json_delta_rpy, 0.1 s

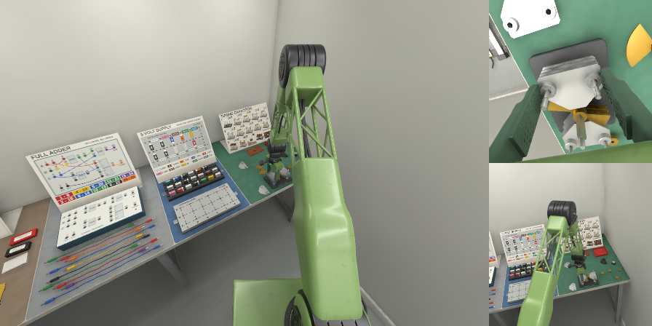R 803 0 67, 1 -2 -100, 89 46 0, 68. Base. Head -1 44. Camera 22 193 919, 72 -1 -69, -2 -100 0

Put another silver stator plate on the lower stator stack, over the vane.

{"arm": {"grip": 0.80}}
